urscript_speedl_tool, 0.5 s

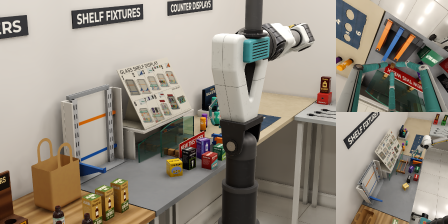R 238 711 2342, -24 96 15, -54 0 -84, 28, tips 0 -21 199, 17 11 199, -18 10 199. Base. Camera 837, 0 27 96, 100 1 0

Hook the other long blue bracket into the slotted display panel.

speedl(in_tool([0.031, -0.027, 0.068, -0.01, 0.01, 0.01]), a=5)
rq_move(214)
set_thumb([0.000, 0.000, 0.000])
set_index([0.000, 0.000, 0.000])
set_middle([0.000, 0.000, 0.000])
set_base([0.000, 0.000, 0.000])
